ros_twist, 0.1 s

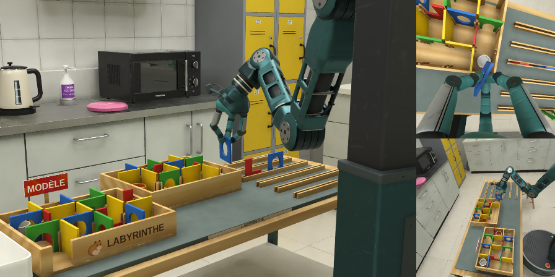R 529 26 173, 33 0 -94, -6 -100 -2, 2, tips 0 -13 152, 7 4 150, -7 4 150. Base. Camera -803 723 486, 88 -42 -20, -43 -90 0

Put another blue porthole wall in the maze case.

twist: {linear: {x: -0.006, y: 0.208, z: -0.001}, angular: {x: 0.03, y: -0.02, z: 0.67}}
gripper: {position: 0.000}
thumb: {thumb_x: 0.000, thumb_y: 0.000, thumb_z: 0.000}
index: {index_x: 0.000, index_y: 0.000, index_z: 0.000}
middle: {middle_x: 0.000, middle_y: 0.000, middle_z: 0.000}
cmd_vel: {linear: {x: 0.000, y: 0.000}, angular: {z: 0.00}}
